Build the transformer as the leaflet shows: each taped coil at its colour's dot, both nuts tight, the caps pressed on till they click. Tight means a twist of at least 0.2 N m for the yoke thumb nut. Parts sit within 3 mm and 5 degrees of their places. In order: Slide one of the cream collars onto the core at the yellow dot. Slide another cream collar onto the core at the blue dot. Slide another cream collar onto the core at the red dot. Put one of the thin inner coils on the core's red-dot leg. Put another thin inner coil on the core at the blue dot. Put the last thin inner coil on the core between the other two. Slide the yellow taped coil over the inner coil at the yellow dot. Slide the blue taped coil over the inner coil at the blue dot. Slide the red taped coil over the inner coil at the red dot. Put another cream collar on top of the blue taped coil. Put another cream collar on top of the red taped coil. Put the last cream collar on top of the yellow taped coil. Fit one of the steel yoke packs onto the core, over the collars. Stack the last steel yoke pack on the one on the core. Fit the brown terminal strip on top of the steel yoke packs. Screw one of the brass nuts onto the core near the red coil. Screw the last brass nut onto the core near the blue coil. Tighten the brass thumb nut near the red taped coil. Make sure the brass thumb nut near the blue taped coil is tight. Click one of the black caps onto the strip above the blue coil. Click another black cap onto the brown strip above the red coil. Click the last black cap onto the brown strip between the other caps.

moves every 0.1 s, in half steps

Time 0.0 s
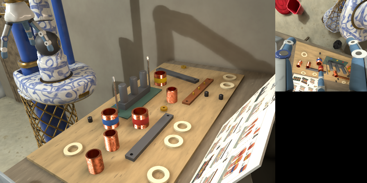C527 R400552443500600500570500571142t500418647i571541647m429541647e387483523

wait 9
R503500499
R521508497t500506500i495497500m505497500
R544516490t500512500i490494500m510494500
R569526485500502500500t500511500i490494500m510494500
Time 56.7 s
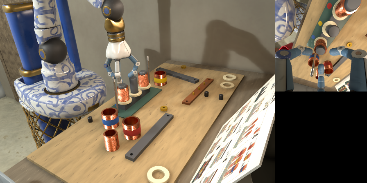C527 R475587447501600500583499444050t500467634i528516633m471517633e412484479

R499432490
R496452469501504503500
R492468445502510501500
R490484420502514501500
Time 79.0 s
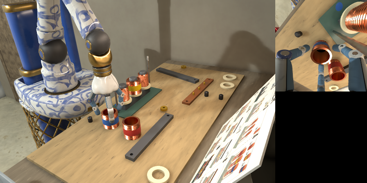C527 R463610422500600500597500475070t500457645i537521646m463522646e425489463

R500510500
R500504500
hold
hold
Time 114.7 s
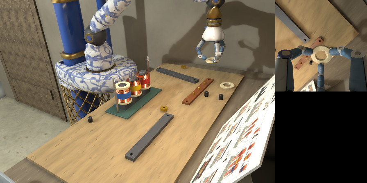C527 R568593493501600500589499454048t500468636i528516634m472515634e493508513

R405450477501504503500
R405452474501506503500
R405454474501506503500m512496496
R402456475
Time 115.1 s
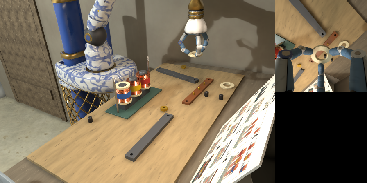C527 R548583488501600500587499450048t500468636i528516634m472516635e476495515

R399460476501504503500
R401462477501506503500
R402466475501506503500
R399468473502504501500
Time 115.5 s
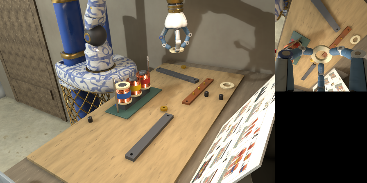C527 R527576483501600499585499448048t500468636i528516635m473516635e460488521

R396472473502504501500
R398478474501506503500
R399488473
R405498474501504503500
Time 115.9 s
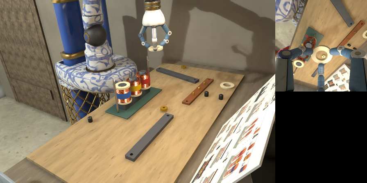C527 R506571478501600500583499445048t500468636i528516635m473516635e448484529

R426516481501504503500
R451534487
R477558492
R492574497
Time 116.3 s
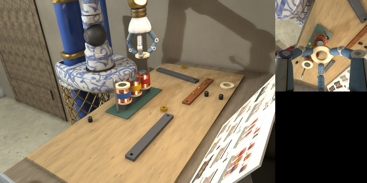C527 R494578475500600500582500443048t500468636i528516635m473516635e445484531

R500574500
R500560500
R500536500
R500514500
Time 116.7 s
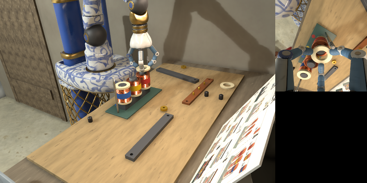C527 R494591475500600500582500443048t500468636i528516635m473516635e449485526

Rt500508496m512497494
hold
hold
R497506505
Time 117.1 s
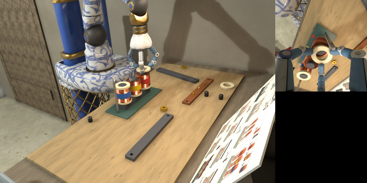C527 R494591475500600500582500443048t500469636i529517635m473517635e449485526

R493514507
R497518505
R499518502
hold
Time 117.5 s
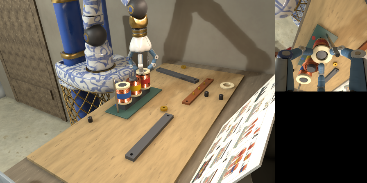C527 R493595476500600500582500443048t500469636i529516635m473517635e450485525

hold
hold
Rt500504498i493497497m506498498
Rt500499500i499500500m500500501
Rt500499501i501500501m499501501
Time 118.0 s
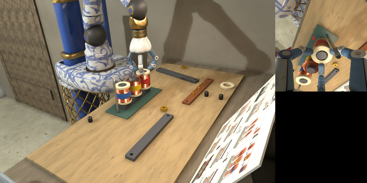C527 R493595476500600500582500443048t500468636i529517635m473517635e450485525

Ri502501503m498501503
Rt500497503i503501504m498501503
Rt500497504i502501504m498501503
Rt500498503i501501502
hold
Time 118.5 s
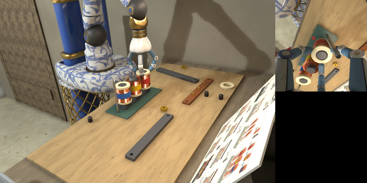C527 R493595476500600500582500443055t500465640i532518640m470519639e450485525

Rt500499499m498500500
Rm498500500
Rt500498499m498500500
Rt500498500i501500499
R500486500
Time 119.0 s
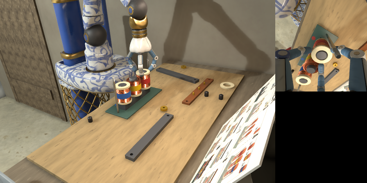C527 R493595476500600500582500443058t500463639i532518640m468518639e450485525

R501462498m499500500
R509440501
R523428501500498500500
R547434501500496500500
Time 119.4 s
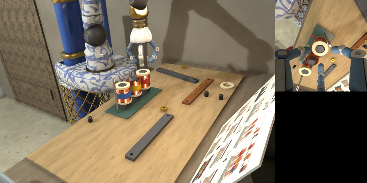C527 R496584476500600499583500444059t500462639i533518639m468518639e447484529

R570448502502496501500
R592466505502494501500
R607486504500494500500
R613504506501494498500
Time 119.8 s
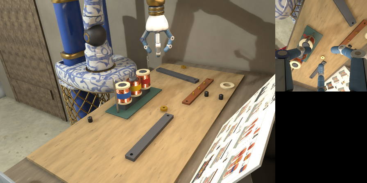C527 R514576477499600500585501447059t500462639i533518639m467518639e454486524

R614516507501494498500
R613526506499494497500
R611532505499494497500
R611538505499494497500
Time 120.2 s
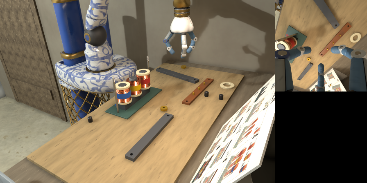C527 R537580478499600500587501451059t500462639i533518639m467518639e470493514

R608544505
R606548506499496497500
R604550505499494497500
R602556504498494499500
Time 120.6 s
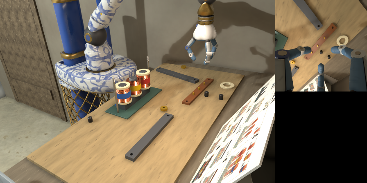C527 R560590478499600501589501454059t500462639i533518639m467518639e488506508

R599560504498494499500
R594566506499494497500
R585568505499494497500
R564568503
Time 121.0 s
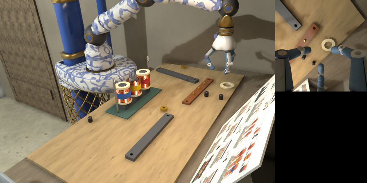C527 R580602479499600501590502457059t500462639i533518639m467518639e505527506

R537562502498498496500
R514542500
R504522498
hold
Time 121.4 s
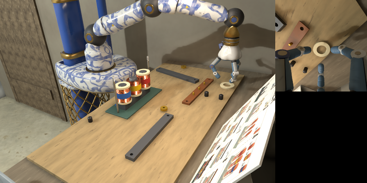C527 R585612479500600500591500458059t500462639i533518639m467518639e510535506

hold
hold
hold
R500520500
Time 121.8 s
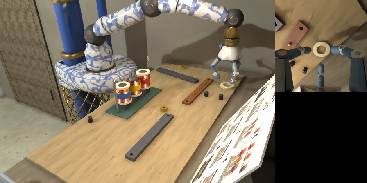C527 R585612479500600500591500458059t500462639i533518639m467518639e509534506

R500540500
R503542499
R503530499
R500516500
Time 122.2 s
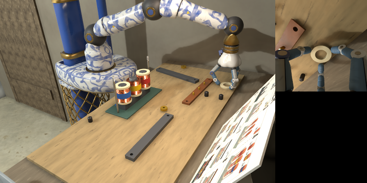C527 R585619479500600500591500458059t500462639i533518639m467518639e511538506

hold
hold
Ri500501501
R500504500t500501499i497499497m502499497
Rt500508494i492496494m507496494
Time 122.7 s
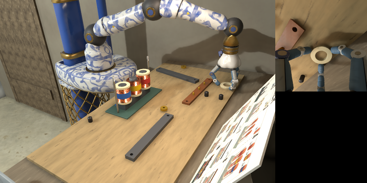C527 R585620479500600500591500458056t500464638i531518637m469518637e511538505

Rt500512494i490494494m510494494
Rt500507497i498499499m502499499
Rt500499503i497498500m503499500
Ri496498499m504499499
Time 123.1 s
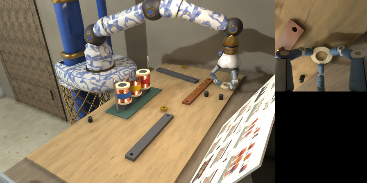C527 R585620479500600500591500458049t500468636i528517635m472516635e511538505

hold
Rt500501500i496498499m504499499
Rm503499500
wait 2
R500500500
Ri497498500
R500498500
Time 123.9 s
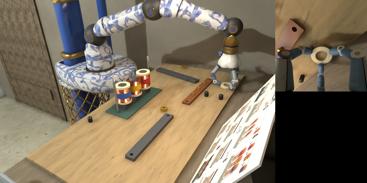C527 R585620479500600500591500458049t500467637i528516635m472516635e511538505

R500494500
R500484500
R496470500t500502499i495498497m505499497
R478450498t500503497i495497496m505498496
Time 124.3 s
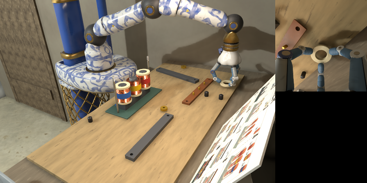C527 R584616479500600500591500458048t500467637i528515635m472515635e510536506

R458438492502502501500t500504497i494497496m506497496
R435436487502504501500i493497496m507497496
R417440485500506500500t500505498i492496496m508496496
R404446483t500506498i491496496
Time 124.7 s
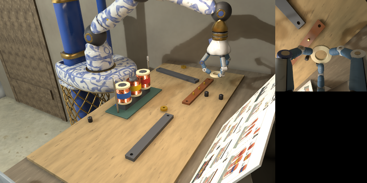C527 R570603477501600499590499456048t500467636i528515634m472515634e499519505

R399452483501506503500i490495496m509495496
R400458481t500507497i490495495m510495495
R400462481501506503500
R396466481502506501500t500509496i489494494m512495494
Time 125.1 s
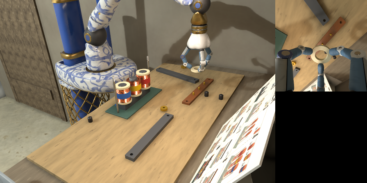C527 R548594473501600499588499452048t500467636i528515634m472515634e483503507

R396468481502506501500
R396470481
R396474481501504503500
R393476481501506503500
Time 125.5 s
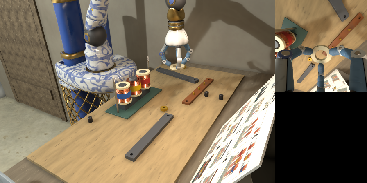C527 R529589470501600499586499450048t500467636i528515634m472515634e468493512

R394478480501506503500
R394480480502506501500
R394484480502506501500
R391490480501506503500
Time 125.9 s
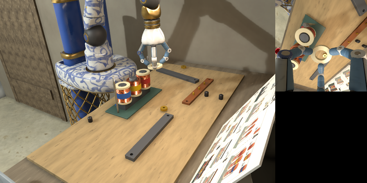C527 R504585465501600499584499446048t500467636i528515634m472515634e455487518

R393496481501504503500
R407504483501504503500
R424514485
R453526491501502503500
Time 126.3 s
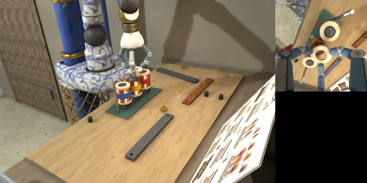C527 R485587462501600500583499444048t500467636i528515634m472515634e448485523

R479534496
R494524498
R498510499
R500502500
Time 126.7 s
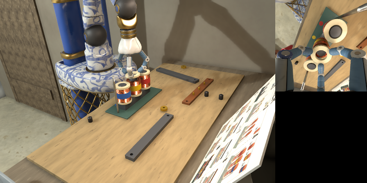C527 R484591462500600500582500443048t500467636i528515634m472515634e449485521

hold
hold
hold
R500506500
R500514500
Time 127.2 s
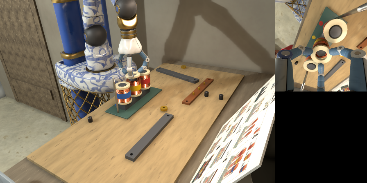C527 R484592462500600500582500443048t500467636i528515634m472515634e449486520

R500518500
R500516500
R500510500m511494495
hold
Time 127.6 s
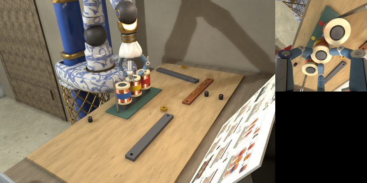C527 R484595462500600500582500443048t500467636i528516634m472515634e450486519

hold
Rt500505498i494497498m506497498
Rt500499500i500499500m501500500
Rt500499501i501500501m499500501
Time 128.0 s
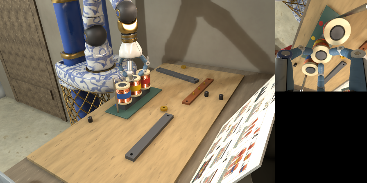C527 R484595462500600500582500443049t500467636i528515634m472515634e450486519

Rt500498502i502501503m498501503
Rt500497504i503502504m497501504
Ri502502504m498502504
Ri501501502
hold
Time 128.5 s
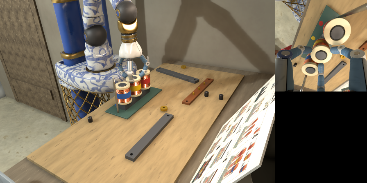C527 R484595462500600500582500443056t500464640i531518639m469518639e450486519

hold
hold
Rt500499501
hold
R500486500t500499500i501500500m499500500
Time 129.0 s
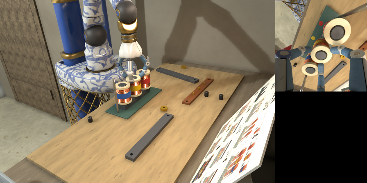C527 R484595462500600500582500443057t500463641i531518639m469518639e450486519

R500462500i501501500m499501500
R507436507t500500499
R519416519t500500499m499501500
R534412536
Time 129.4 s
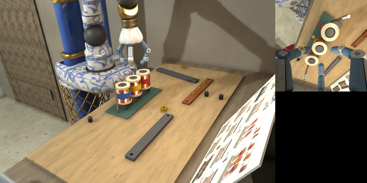C527 R486580465500600499582500443058t500463640i532518639m468519639e446484525

R549420553
R559438564
R563462572
R559488567
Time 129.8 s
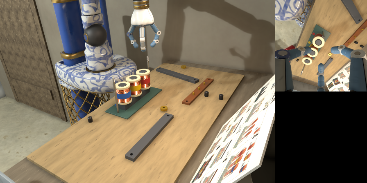C527 R499569478499600499582500443059t500463640i532518639m468519639e444483533

R550516556
R534546539
R519570522
R508588510
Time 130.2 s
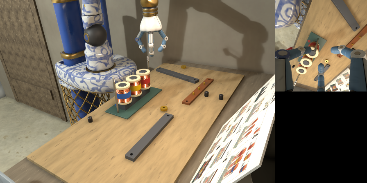C527 R505580485499600500582501443059t500463640i532519639m468519639e447484531

R502602504
R502594501
R500574500
R499544502
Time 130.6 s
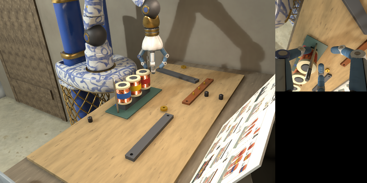C527 R505598485499600500582501443059t500463640i532519639m468519639e454486524

R499520502
hold
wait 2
Rt500498501i502501502m498501501
Rt500487506i511506506m489506506
